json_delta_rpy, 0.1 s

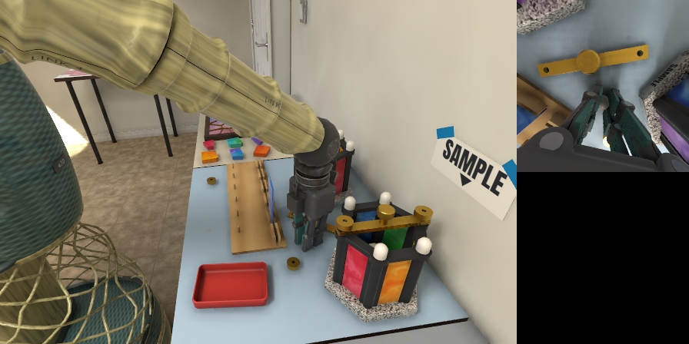R 785 -245 18, 0 0 -100, 41 -91 0, 13. Camera 650 -689 480, 7 84 -53, 99 -11 -5

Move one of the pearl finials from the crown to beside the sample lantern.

{"arm": {"position": {"x": 0.0, "y": -0.1, "z": 0.5}, "rotation": {"roll": 0.1, "pitch": -0.1, "yaw": -0.1}, "grip": 0.32}}
